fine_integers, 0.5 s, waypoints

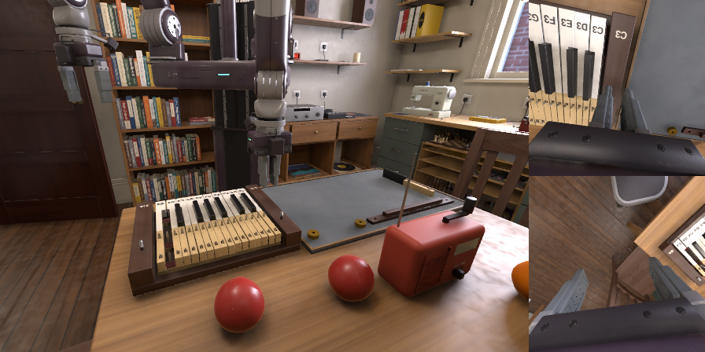R 347 -220 296, 0 0 -100, 0 100 0, 94. L 314 249 108, 0 -1 -100, -62 78 -1, 17. Base. Camera 861 391 341, -90 -25 -36, -27 96 1
34698,-22032,29597,3,-31391,-5,9400,31400,24917,10815,10369,-29646,99,1732,0,0,0

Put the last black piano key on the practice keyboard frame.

34705,-21980,29605,2,-31406,16,9400,17674,39826,10829,10394,-29623,-67,1732,4,4,-4
